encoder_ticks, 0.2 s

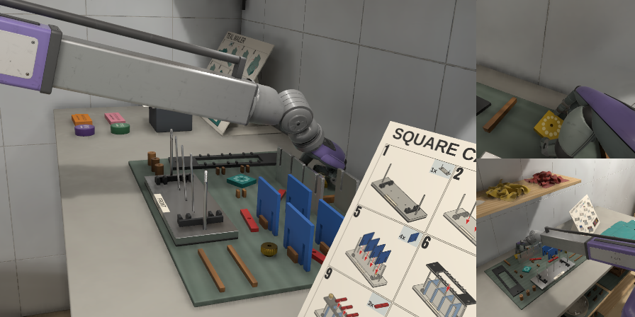R joints 5 76 314 25 -38 0, 946 11 824, 8 40 -91, 98 -19 0, 23, tips 16 14 122, 15 73 123, 7 32 76, -8 28 68, -17 30 59. Torso joints 690. Base. Camera 284 -889 1229, 43 84 -32, 90 -44 4
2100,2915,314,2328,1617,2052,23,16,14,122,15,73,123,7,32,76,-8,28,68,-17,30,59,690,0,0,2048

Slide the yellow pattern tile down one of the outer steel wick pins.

2100,2918,312,2327,1619,2052,8,16,29,120,16,61,121,7,31,73,-8,28,66,-16,30,59,690,0,0,2048
